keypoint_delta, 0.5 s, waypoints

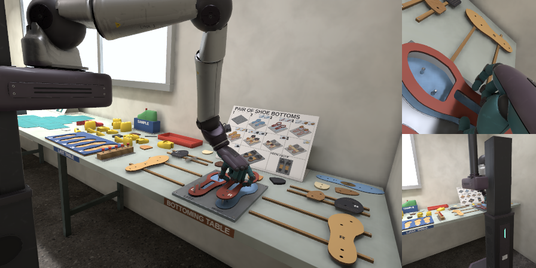R 140 332 704, 2 100 3, 84 0 -54, 30, tips 16 16 108, 16 77 108, 6 45 62, -10 43 56, -22 42 51. Base. Camera 378, 2 23 97, 100 -7 0

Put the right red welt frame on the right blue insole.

R502519503509500485483500502t500505499i501496499m500499501r500500500l500500500 B500500500
